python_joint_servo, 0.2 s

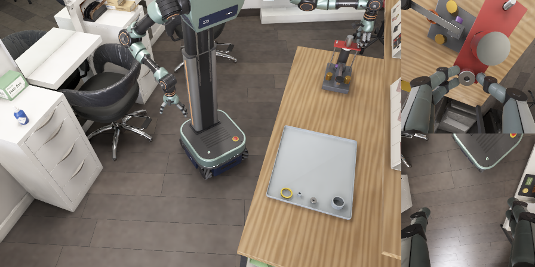R joints -49 31 119 22 -68 -34, 159 -338 817, 0 0 -100, 64 77 0, 126, tips 0 -75 146, 12 74 147, -12 74 147. L joints 48 50 41 -149 99 118, 491 680 1072, 0 0 -100, -90 44 1, 27, tips 0 23 145, 12 -21 146, -12 -22 146. Torso joints 850. Base. Camera 1374 -766 2129, -58 28 -77, 50 86 -6
right.servo_j([-0.850, 0.550, 2.083, 0.379, -1.181, -0.593])
right.gripper.move(0.126)
right.move_thumb(0.000, -0.075, 0.146)
right.move_index(0.012, 0.074, 0.147)
right.move_middle(-0.012, 0.074, 0.147)
left.servo_j([0.832, 0.868, 0.722, -2.599, 1.733, 2.061])
left.gripper.move(0.027)
left.move_thumb(0.000, 0.023, 0.145)
left.move_index(0.012, -0.021, 0.146)
left.move_middle(-0.012, -0.022, 0.146)
torso.move(0.850)
base.move(0.000, 0.000, 0.000)

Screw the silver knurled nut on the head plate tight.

left.servo_j([0.817, 0.873, 0.738, -2.582, 1.733, 2.566])
left.gripper.move(0.019)
left.move_thumb(0.000, 0.018, 0.145)
left.move_index(0.012, -0.017, 0.146)
left.move_middle(-0.012, -0.017, 0.146)
